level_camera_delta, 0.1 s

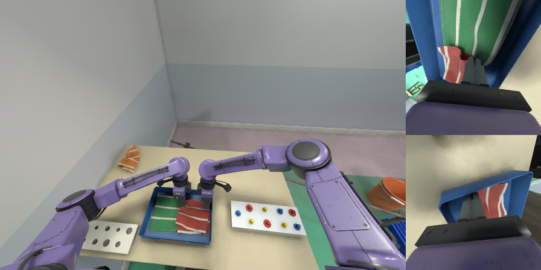R 18 689 232, -3 94 -35, -9 -35 -93, 4. L -99 688 242, 0 93 -37, 7 36 93, 4. Base. Head 3 44. Camera 1537, 0 70 72, 100 0 0

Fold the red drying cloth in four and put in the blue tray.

R501512511505500499501 L501512510506500500499 B500500500
